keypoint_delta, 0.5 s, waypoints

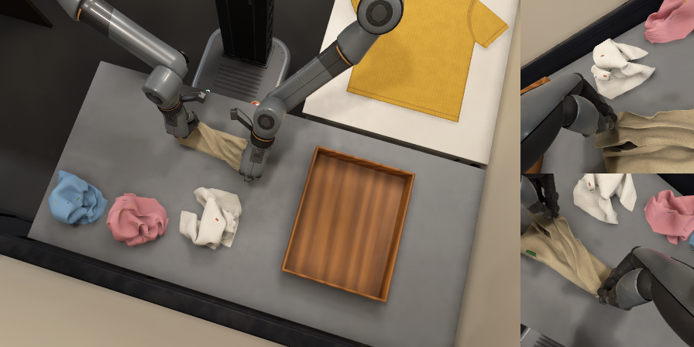R -194 1065 377, 25 86 44, -23 50 -83, 0, tips 15 41 124, 24 48 124, 6 52 126, -13 48 121. L -47 1115 246, -17 99 1, 19 2 98, 0, tips 15 -42 124, 24 -49 124, 6 -52 125, -13 -48 121. Base. Camera 1165, 0 98 20, 100 0 0

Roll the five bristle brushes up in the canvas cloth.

R493496505497511481497508479t505530486i499484492m500491495r500500500 L506482482518490557518500558t506471486i499517492m500509496r500500500 B500500500
